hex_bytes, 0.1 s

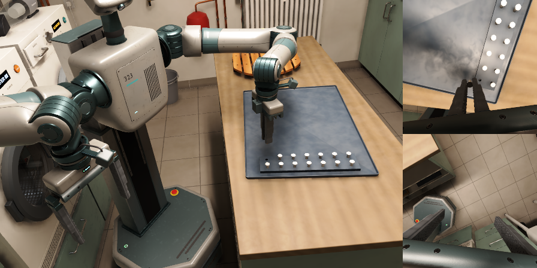R -290 549 461, 0 100 0, -56 0 -83, 128. L 141 708 872, 0 100 -1, 31 -1 -95, 14. Base. Camera 791, -7 60 79, 99 12 0

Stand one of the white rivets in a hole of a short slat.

7FE7FB7FD8008008000008966F17F5800800800FFF800800800
